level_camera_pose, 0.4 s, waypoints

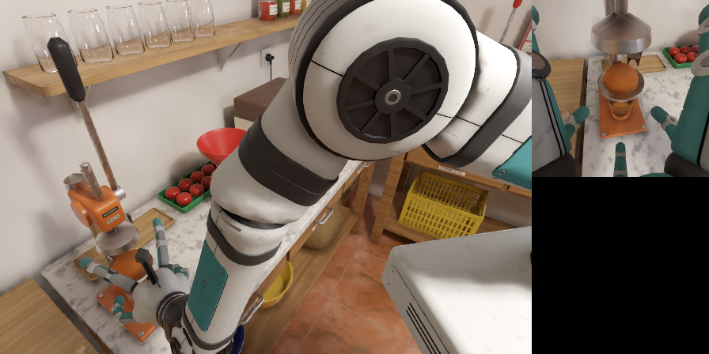R -263 521 370, -66 36 66, 62 75 21, 158, tips 0 -118 127, 112 -36 129, 32 44 146, -57 79 143, -52 -17 147. Camera 1607, -1 59 81, 100 1 0
R434630342434536566562575521158t500500500i500500500m500500500r500500500l500500500

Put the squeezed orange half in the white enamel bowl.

R434630342434536566562575521148i500499500r515478509l500501500
